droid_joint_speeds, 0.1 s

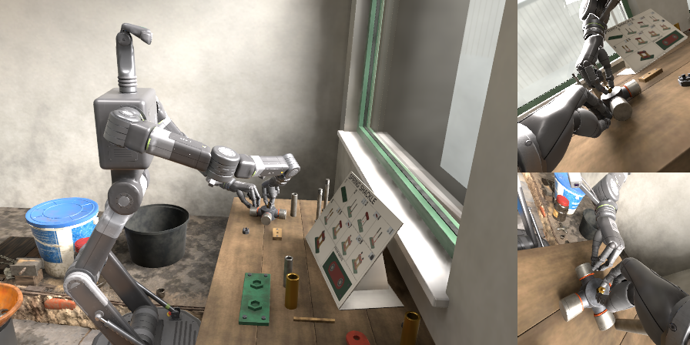R joints 70 8 -82 44 110 -73 -85, 510 4 61, 0 0 -100, -40 92 0, 2, tips 15 36 124, 15 62 125, 6 43 74, -10 40 66, -22 39 59. L joints 27 40 -68 104 -28 -31 88, 457 58 24, 43 -36 -83, -80 27 -53, 0, tips 14 -40 123, 23 -49 125, 6 -49 125, -10 -41 60, -21 -40 54. Torso joints 392. Base. Camera 296 -1534 739, 10 94 -33, 99 -10 3

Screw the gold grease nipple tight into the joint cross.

[-0.11, 0.64, -0.07, 1.23, -0.42, 1.10, 1.75, 1.00, 0.005, 0.053, -0.023, 0.007, -0.054, -0.025, 0.000, 0.000, 0.000, 0.000, 0.000, -0.010, 0.000, 0.000, -0.010, 0.00, -0.01, -0.01, 0.00, 0.00, -0.01, -0.01, 1.00, 0.000, 0.000, 0.000, 0.000, 0.000, 0.000, 0.000, 0.000, 0.000, 0.000, 0.000, 0.000, 0.000, 0.000, 0.000, 0.000, 0.000, 0.000, 0.00]
